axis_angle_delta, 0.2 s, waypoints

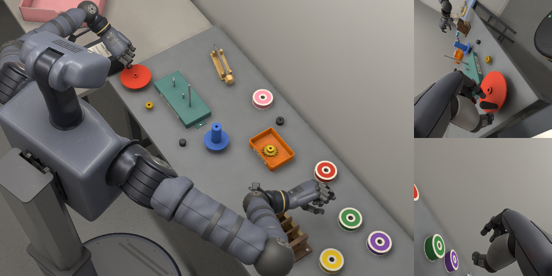R 451 -528 148, 33 -72 -61, 81 -12 58, 21, tips 15 22 124, 15 72 125, 7 43 74, -10 40 66, -22 39 59. L 535 331 65, 31 -18 -93, 28 96 -10, 17, tips 15 -24 125, 15 -70 126, 7 -44 74, -10 -40 66, -21 -39 60. Base. Camera -386 -749 1732, 43 33 -84, 62 -79 0

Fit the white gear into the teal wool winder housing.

right position: -3.4 -4.7 0.3; rotation: 0.06 0.31 -0.95 6.3; gripper: 2.1; thumb: 0.0 0.0 0.0; index: 0.0 -0.1 0.0; middle: 0.0 0.0 0.0; ring: 0.0 0.0 0.0; little: 0.0 0.0 0.0
left position: 0.0 0.0 0.0; gripper: 1.7; thumb: 0.0 0.1 0.0; index: 0.0 0.0 0.0; middle: 0.0 0.0 -0.1; ring: 0.0 0.0 -0.1; little: 0.0 0.0 0.0
base: 0.0 0.0 0.0
